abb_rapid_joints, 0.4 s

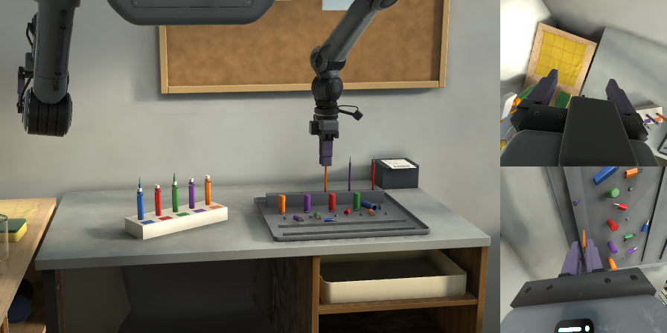R joints 75 48 -121 75 -47 0 31, 472 -398 131, 0 0 -100, -100 0 0, 15. L joints -2 8 9 122 4 -96 -2, 466 368 326, 40 19 -90, 17 -98 -13, 94. Torso joints 695. Base. Camera -1459 81 579, 96 -13 -23, -14 -99 0
T_ROB_R: MoveAbsJ [75.3,47.5,-120.8,75.3,-47.3,0.2,30.6], vmax, fine, tool0;
T_ROB_R: g_MoveTo 14.7;
T_ROB_L: MoveAbsJ [-1.9,8.1,8.9,122.2,3.8,-96.4,-2.1], vmax, fine, tool0;
T_ROB_L: g_MoveTo 94.0;
Set_torso [695.3];
Set_base [0.0,0.0,0.0];

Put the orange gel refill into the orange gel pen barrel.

T_ROB_R: MoveAbsJ [74.4,47.0,-120.7,74.4,-46.6,0.2,30.5], vmax, fine, tool0;
T_ROB_R: g_MoveTo 0.0;
Set_base [0.0,0.1,0.0];
